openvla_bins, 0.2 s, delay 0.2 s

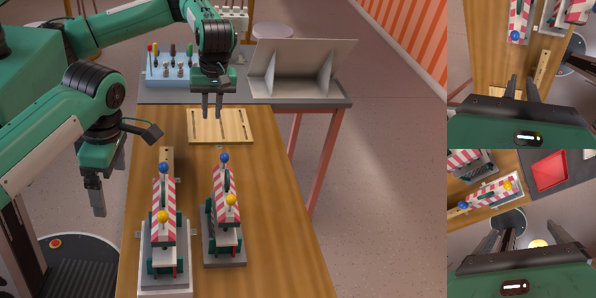R -207 68 734, -7 77 64, -8 63 -77, 110. L -32 -94 1032, -6 77 63, -99 1 -11, 21. Base. Camera 890, 7 -77 -63

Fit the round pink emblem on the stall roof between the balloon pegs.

done
